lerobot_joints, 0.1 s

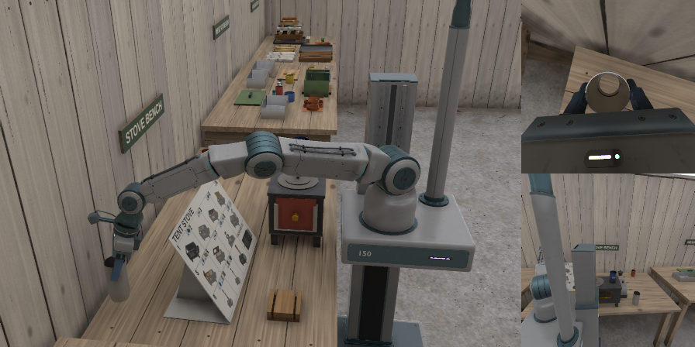R joints 65 71 -23 47 30 46 -19, 286 -744 805, 13 -32 -94, -93 -38 1, 59. Torso joints 486. Base. Camera 1339 -178 1625, -89 -13 -43, -14 99 -2
{"j1.pos": 65.2, "j2.pos": 71.0, "j3.pos": -22.6, "j4.pos": 46.6, "j5.pos": 30.4, "j6.pos": 46.2, "j7.pos": -19.2, "grip.pos": 54, "t1.pos": 486.4, "forward.pos": 0.0, "left.pos": 0.0, "turn_left.pos": 0.0}

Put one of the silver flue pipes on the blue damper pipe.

{"j1.pos": 61.7, "j2.pos": 64.3, "j3.pos": -25.4, "j4.pos": 52.4, "j5.pos": 31.6, "j6.pos": 48.2, "j7.pos": -19.8, "grip.pos": 44, "t1.pos": 486.1, "forward.pos": 0.0, "left.pos": 0.0, "turn_left.pos": 0.0}
